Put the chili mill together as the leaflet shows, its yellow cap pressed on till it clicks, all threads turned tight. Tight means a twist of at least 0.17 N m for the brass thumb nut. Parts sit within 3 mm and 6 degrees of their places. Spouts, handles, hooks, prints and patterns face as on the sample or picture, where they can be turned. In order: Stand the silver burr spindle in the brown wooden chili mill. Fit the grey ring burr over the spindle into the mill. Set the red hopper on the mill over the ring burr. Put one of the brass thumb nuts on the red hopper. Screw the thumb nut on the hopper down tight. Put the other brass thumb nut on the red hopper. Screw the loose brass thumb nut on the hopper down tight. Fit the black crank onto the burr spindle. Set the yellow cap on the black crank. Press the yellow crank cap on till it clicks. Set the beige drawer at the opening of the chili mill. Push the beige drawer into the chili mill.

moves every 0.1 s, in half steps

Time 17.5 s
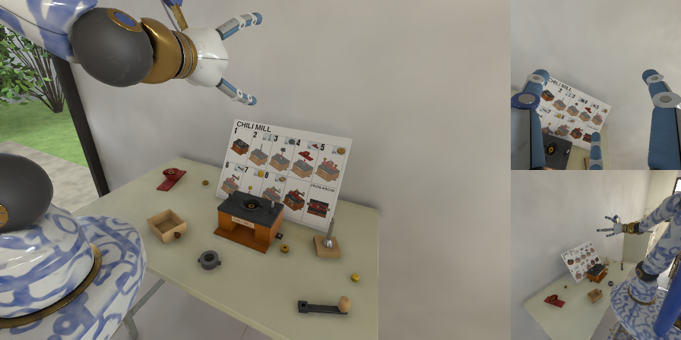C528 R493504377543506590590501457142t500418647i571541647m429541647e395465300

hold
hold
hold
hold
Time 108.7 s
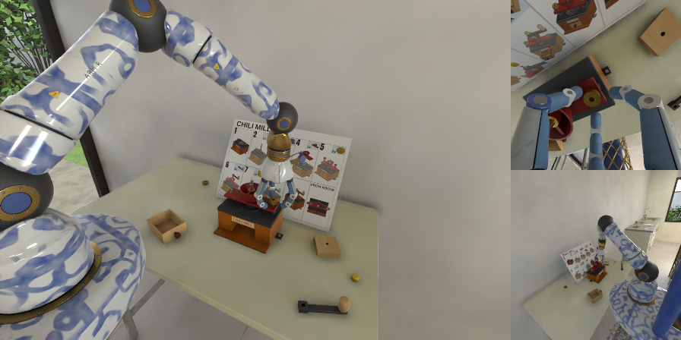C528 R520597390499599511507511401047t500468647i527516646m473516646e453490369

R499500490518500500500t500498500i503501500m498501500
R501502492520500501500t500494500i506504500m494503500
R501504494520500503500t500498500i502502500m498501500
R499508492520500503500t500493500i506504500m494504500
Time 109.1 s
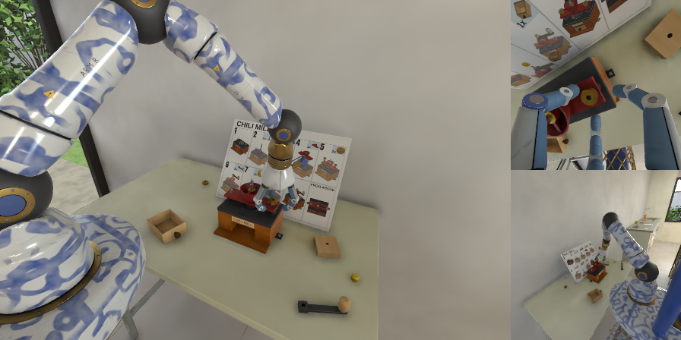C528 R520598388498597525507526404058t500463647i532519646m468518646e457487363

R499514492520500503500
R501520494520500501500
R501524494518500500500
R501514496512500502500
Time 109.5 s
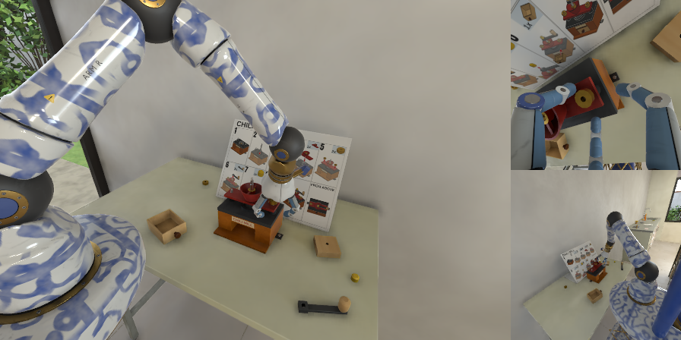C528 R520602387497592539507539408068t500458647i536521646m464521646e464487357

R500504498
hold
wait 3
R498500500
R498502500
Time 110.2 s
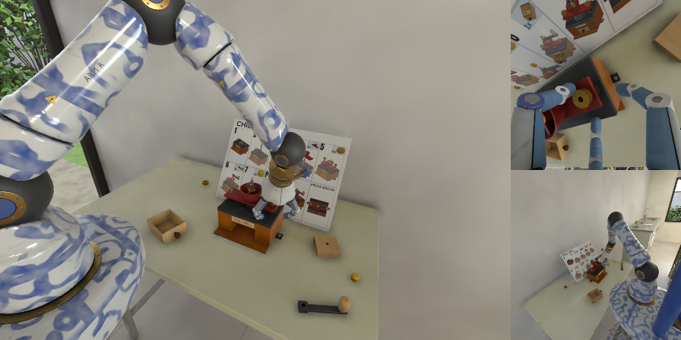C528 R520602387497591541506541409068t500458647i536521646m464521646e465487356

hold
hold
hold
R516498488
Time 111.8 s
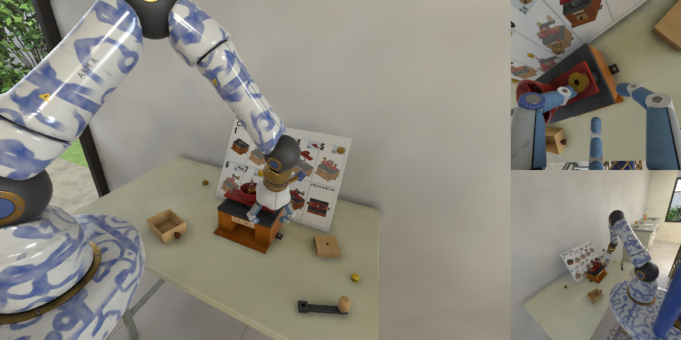C528 R517603384496591541508541409067t500460646i536521646m464521646e464485355

R530500518t500494501
R536502505
R534500490
R525500477t500503500
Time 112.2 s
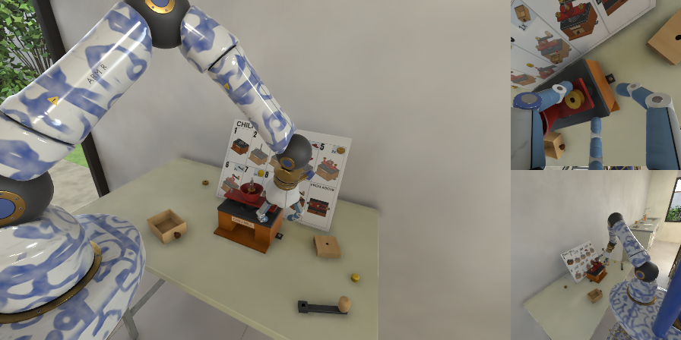C528 R523603384497591541508541409072t500452647i536521646m464521646e466488356

R516500470t500505500
R500500466t500508499
R484500464t500510499
R467500474t500511499
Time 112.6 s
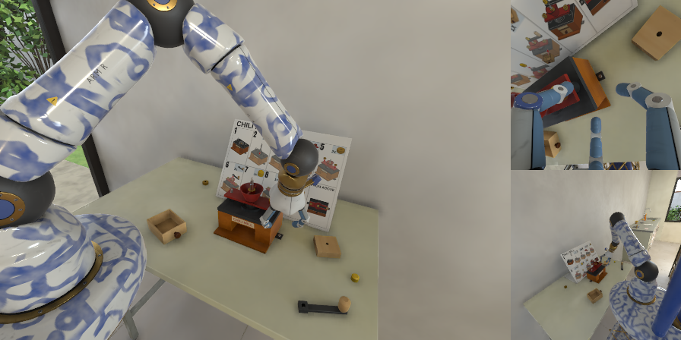C528 R525603378498591541505541409069t500457647i536521646m464521646e468488353

R455500490
R463502509t500502500
R477502521t500499500
R491500527t500497500
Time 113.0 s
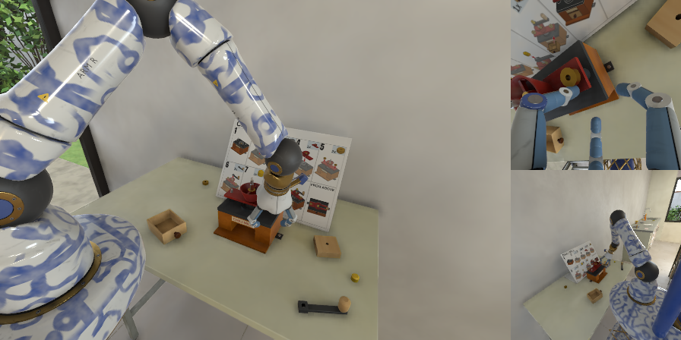C528 R517603380497591541507541409064t500464646i536521646m464521646e464485353

R502500531t500495500
R517500528t500493501
R530500520t500493501
R536500503t500496501
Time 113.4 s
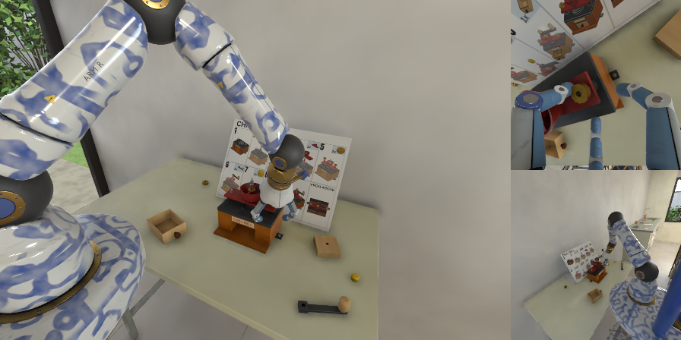C528 R520603386496591541508541409070t500455647i536521646m464521646e465487356

R534498490
R525500479t500502500
R518500470t500505499
R503500464t500507499
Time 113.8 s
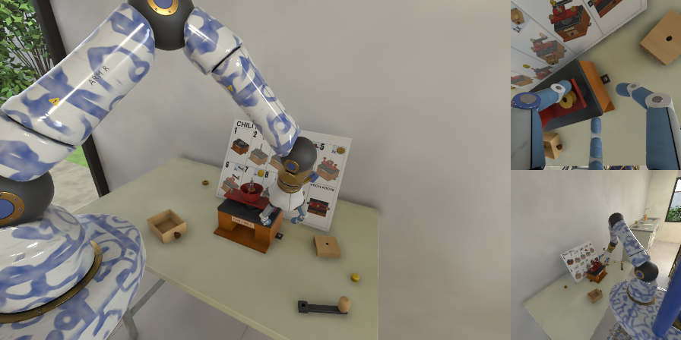C528 R525603382497591541507541409073t500451647i536521646m464521646e468489355

R486500464t500510499
R469500474t500510499
R455500488t500508499
R463502509t500503500
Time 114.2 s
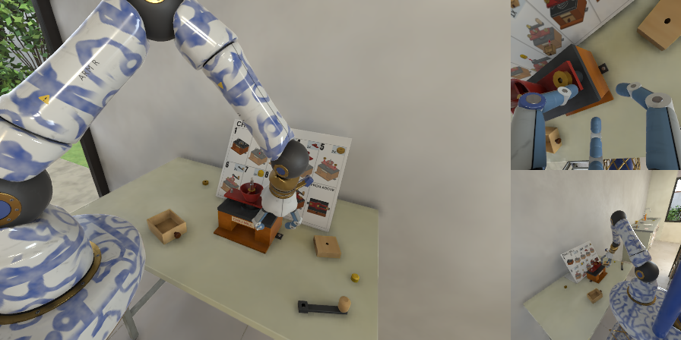C528 R519603378497591541506542409065t500462646i536521646m464521646e467486352

R475500521t500500501
R489500527t500497500
R502500531t500494500
R517500528t500494500
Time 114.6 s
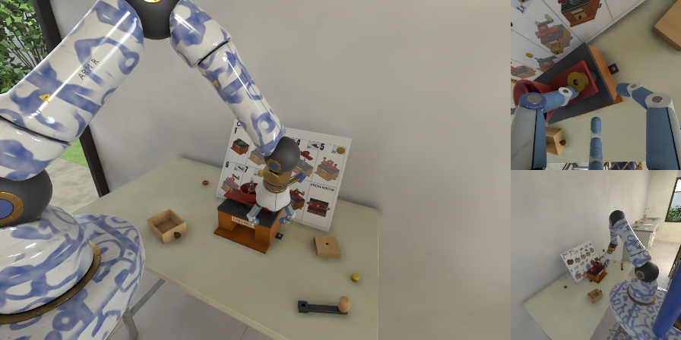C528 R517603384496591541508541409066t500462646i536521646m464521646e464485354

R528500520t500493501
R536500505t500496501
R533500492
R521500491t500502500
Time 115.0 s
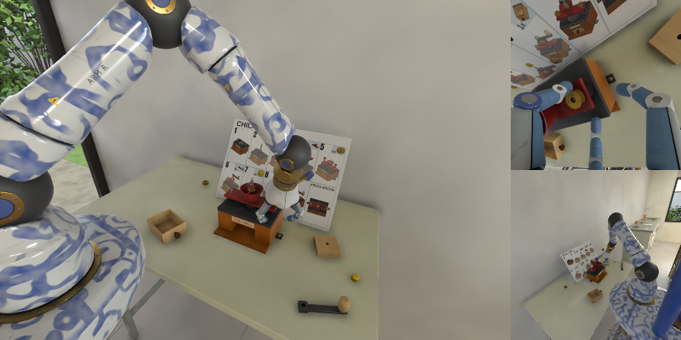C528 R523603385496591541508541409072t500453647i536521646m464521646e467488356

Rt500505500
hold
Rt500506499
Rt500507499
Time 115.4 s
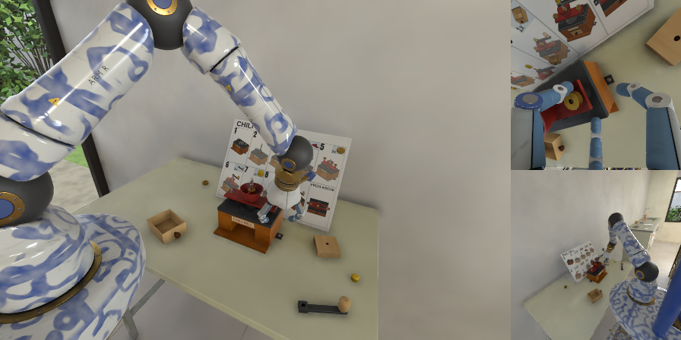C528 R523603385497591541507541409071t500454647i536521646m464521646e467489356

Rt500507499
Rt500508499
Rt500508499
R501500496t500508499
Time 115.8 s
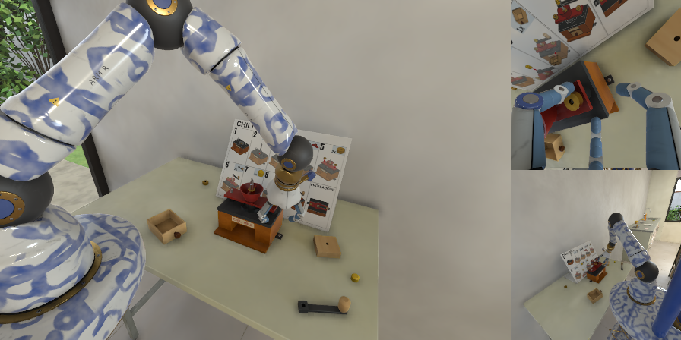C528 R524603385497591541507541409070t500456647i536521646m464521646e467489356

Rt500508498
Rt500508498
Rt500508498
Rt500508499
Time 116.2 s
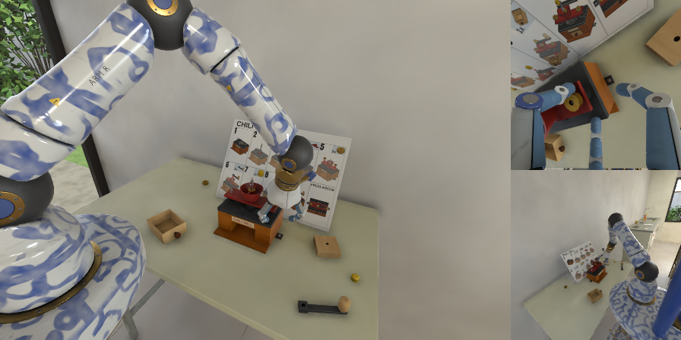C528 R524603385497591541507541409069t500457646i536521646m464521646e467489356

Rt500508499
hold
R501500490t500509499
R506498481
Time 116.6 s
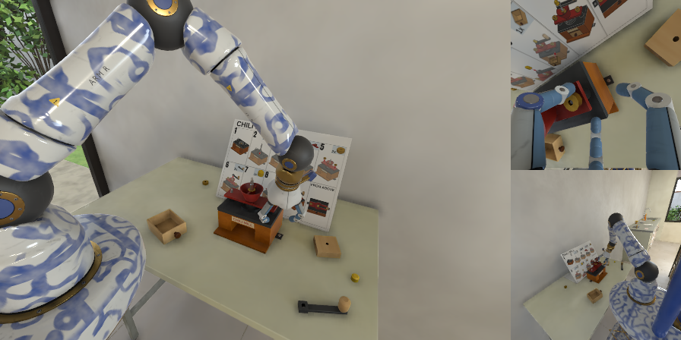C528 R524603385497591541507541409069t500457647i536521646m464521646e467489356

R506498470
R498498466e503498492
R484500470
R474500479t500502499
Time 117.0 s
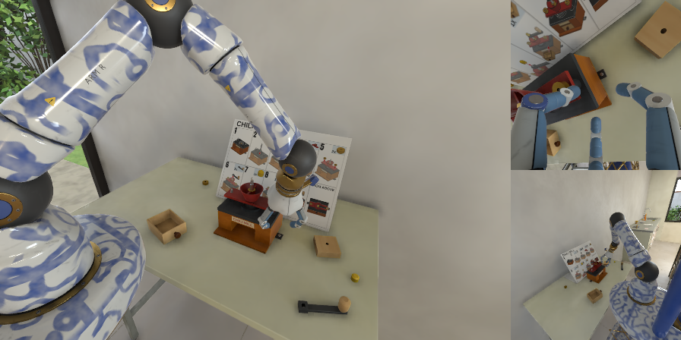C528 R523603378497591541507541409063t500466646i536521646m464521646e468488354

R473500489t500498500
R472500500t500494501
R474500513t500493501
R481500524
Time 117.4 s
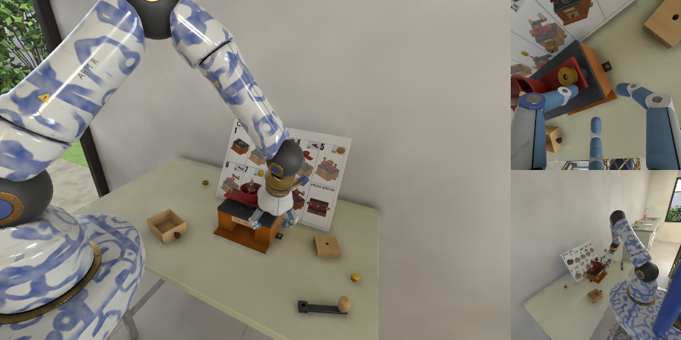C528 R517603379497591541507541409065t500462646i536521646m464521646e465485353

R494500528t500496500
R506500529t500495501
R517500524t500494501
R528500518
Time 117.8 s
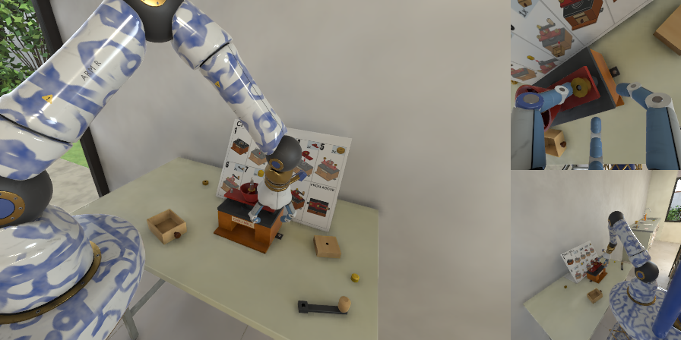C528 R518604385496591541508541409070t500455647i536521646m464521646e464486355

R532500504
R529500494t500501500
R523496491t500501500i499499500m501499500
R518488498500502500500t500509499i491495499m509495499
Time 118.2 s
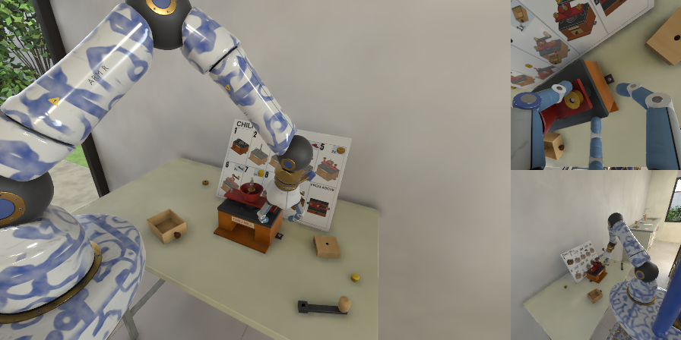C528 R524603385497591541507541409071t500452647i536521646m464521646e467489356

R507482507t500516497i484490496m516491496
R494480513t500521495i477487492m522487492
R486482514496500499500t500513497i486492495m514491495
R482488514490500499500t500495502i508505504m492505504
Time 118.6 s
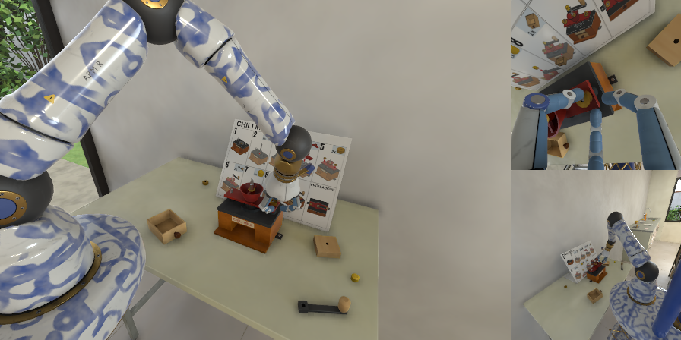C528 R522599387497592539507539408028t500472643i516509641m484509640e464487357

R482492518484498498500t500496503i512507506m489507506
R488496517478492497500m490506505
R497498512474484497500t500503500i501501501m499501501
R501500508472478496500t500501500i501500500m499500500
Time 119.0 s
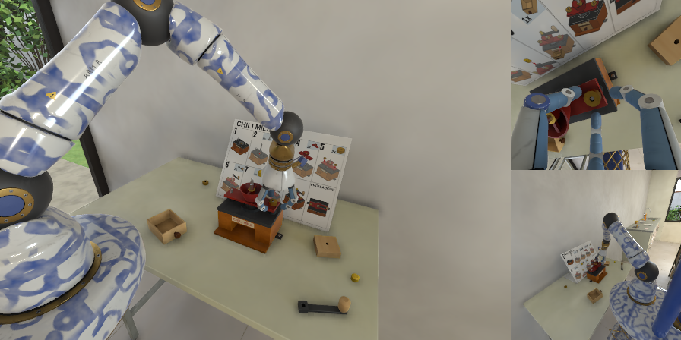C528 R520599390496597523516523404047t500468646i527516646m473516646e458488363

R499500508472476494500t500504499i494496498m506496498
R499500508476476495500t500500501i500499500m500499500
R499502506478476495500t500505501i497498501m503498501
R499502506483478494500t500503501i498499501m502499501
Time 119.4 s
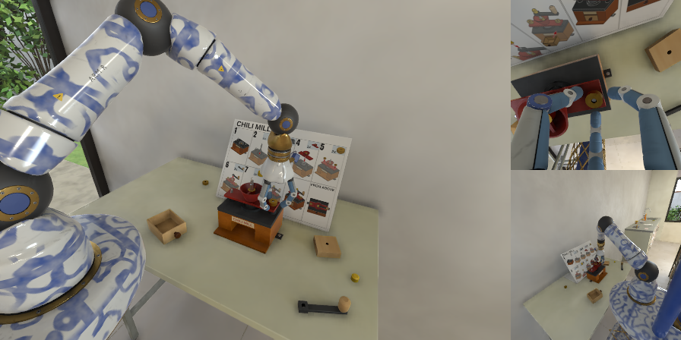C528 R520599391498600505534505406041t500471647i525514646m475514646e455492370

R497500506487484494500t500505500i497498501m504498501
Rt500503500i498499500m502499500
Rt500507498i491495497m508495497
Rt500501500i498499500m502499500
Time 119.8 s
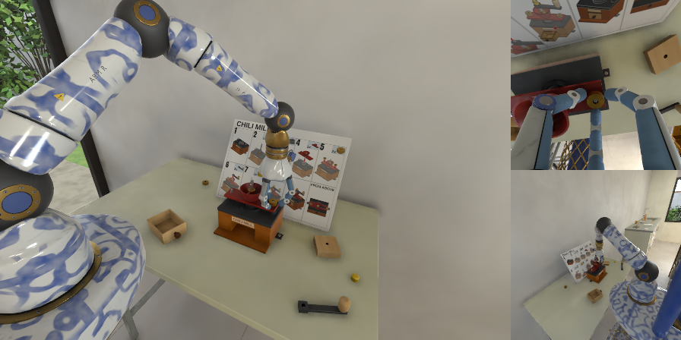C528 R519599391500600500538500408028t500477646i519511646m481511646e453493372

Rt500504500i496498500m504498500
R500500500t500503501i498499501m502499501
Rt500504500i496498500m504498500
Rt500505500i496498500m504498500
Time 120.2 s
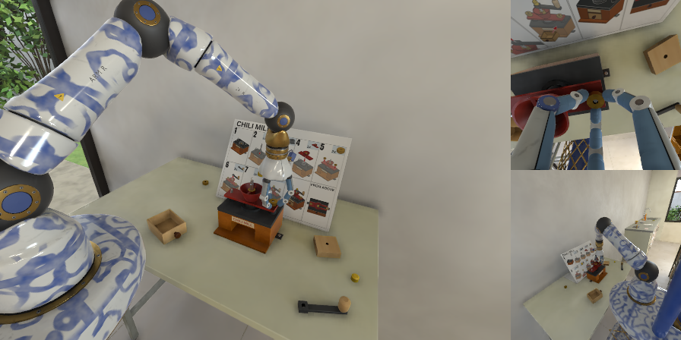C528 R520599391500600500538500408024t500479647i517510647m484509646e453493372

R500500500t500499500i500501500m504498500
Rt500499500i501500500m502499500
Rt500509496i489494495m509495495
Rt500516493i481489490m517490490
Rt500516493i481489489m517490489
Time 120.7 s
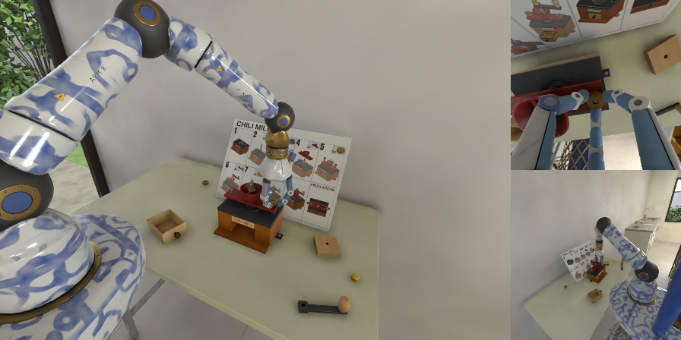C528 R520599391500600500538500408020t500481646i515510646m486508646e453493372

hold
Ri483489490
hold
hold
R500500500500514500500
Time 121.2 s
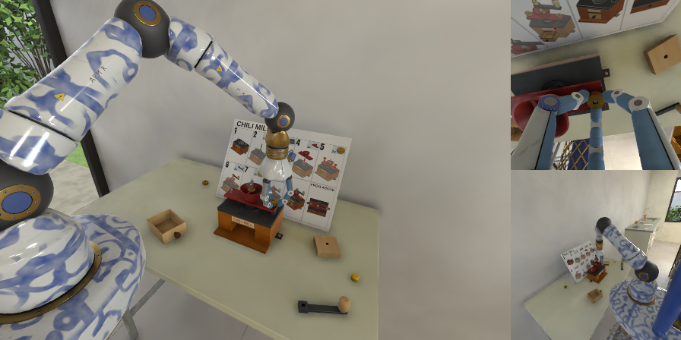C528 R520599391500600501537501407019t500481646i515509646m487508646e453493372

R498500500500530500500
R498498500500536500500
R496498499500536500500
R496500499500536500500
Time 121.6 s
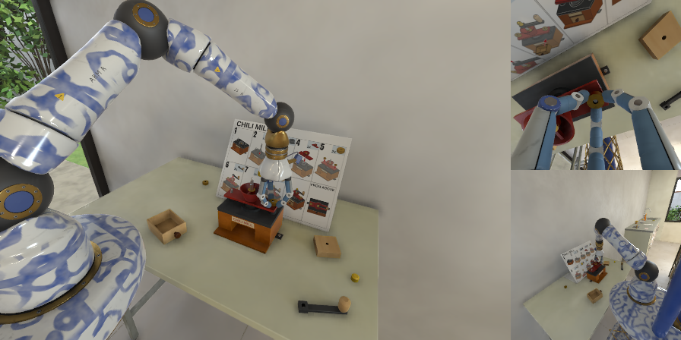C528 R519599391500600501511501401019t500481646i516509646m487508645e452494374

R496500499500536500500t500516493i481489489m516489490
R496498501500536500500t500518491i478488487m518488488
R496498501500536500500t500520490i476486485m520486486
R496498501500536500500t500520489i475485483m521486485
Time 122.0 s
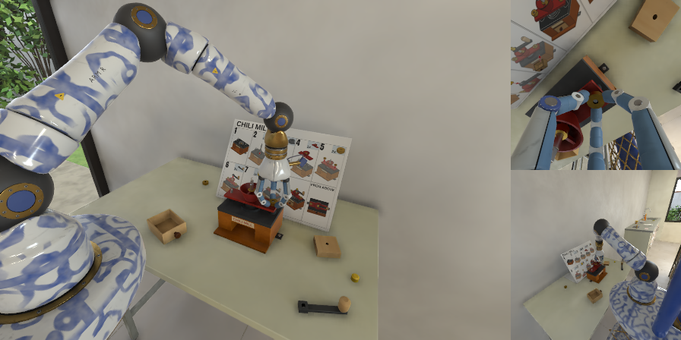C528 R519599392500600501484501401019t500481646i516510646m487508645e450495376

R498498502500534500500
R498498500498520500500
R498498500
hold
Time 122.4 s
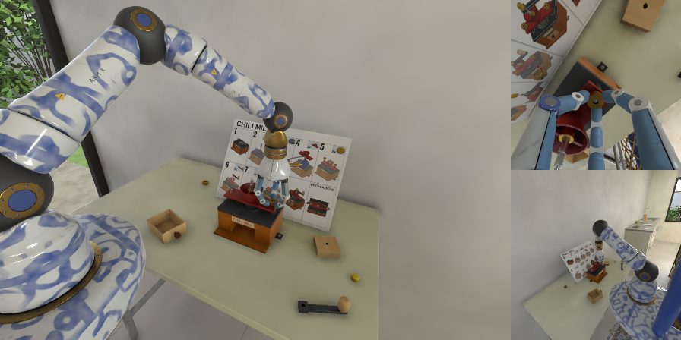C528 R519599392501600500472500404019t500481646i515510646m487508645e449496377

hold
Rt500511495i487492493m511492494
Rt500501500i499500500m501500500
Rt500499500i501500500m499500500
Rt500499500i501501500m499501500
Rt500498499i501501499m499501499
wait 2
Rm499500500
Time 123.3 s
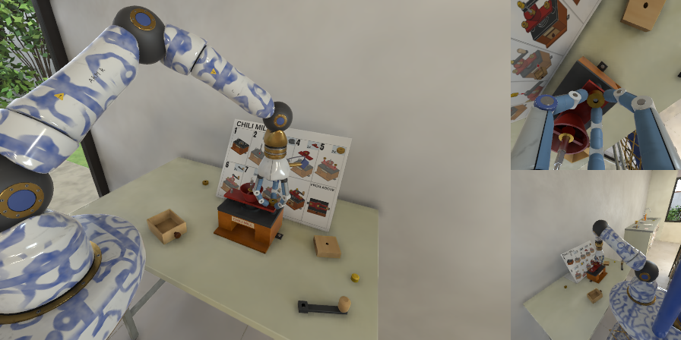C528 R519599392501600500472500404025t500478646i518511646m485510645e449496377

R500500500500480500500t500501500
R502500498500444502500
R504500499500420502500t500503501i497497501m501498502e514490484
R504500499502412500500t500503501i501500501
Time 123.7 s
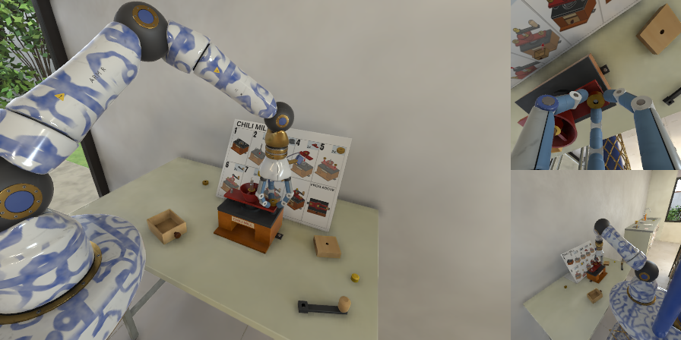C528 R519599392500600500516500401024t500479647i518511647m485509646e451494375

R502500498502430500500t500499500m502498501
R502500498500466500500t500503499i495496498m504498498
R502500498t500511495i485491492m513494492
Rt500513495i484490492m515493492
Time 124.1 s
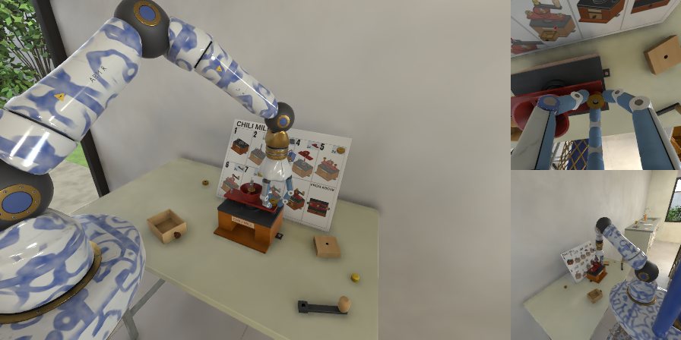C528 R519599391500600500539500408020t500480646i516510646m486507646e453493373

Rt500513494i484490491m517492490
R500498500500508500500t500514494i483490491m518491490
R500498500500522500500t500515493i482489490m519491489
R498498500500534500500i480489488m519490488
